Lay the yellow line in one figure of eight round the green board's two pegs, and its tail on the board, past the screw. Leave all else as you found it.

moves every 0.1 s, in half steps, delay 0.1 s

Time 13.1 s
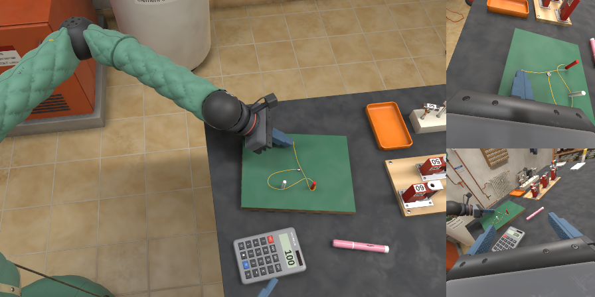C561 R534682273557529577579507439110e463666111 L542720374578562496495500400000e398703450

hold
hold
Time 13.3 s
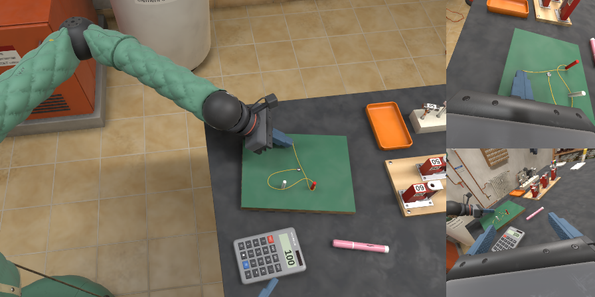C561 R534683273557529577579507439110e463666111 L543720374578562496495500400000e398703450

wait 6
L498498500500500500512
hold
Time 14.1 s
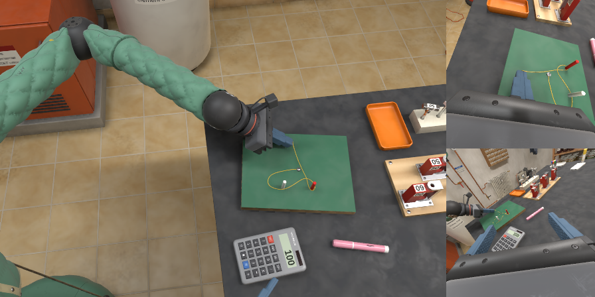C561 R534683273557529577579507439110e463666111 L543720374578562496495500400000e398703450

hold
hold
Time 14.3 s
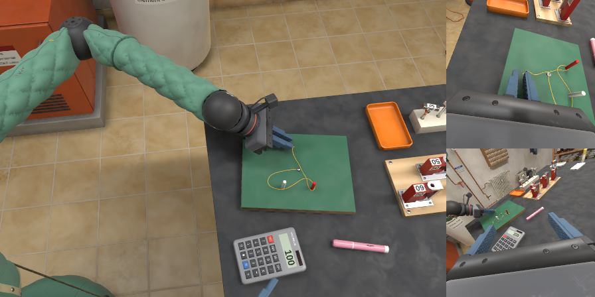C561 R534683273557529577579507439110e463666111 L543720374578562496495500400012e398703450

L494494500
L480488502
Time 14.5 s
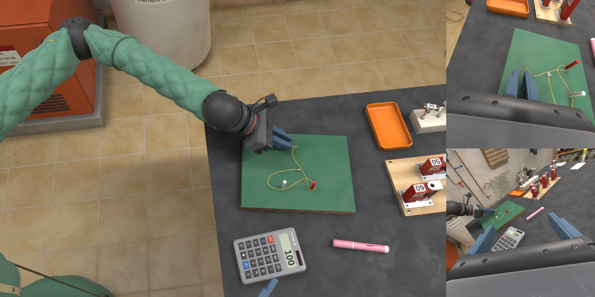C561 R534683273557529577579507439110e463666111 L543720374578562496495500400012e398703450

L464478503500500500514
L446462504
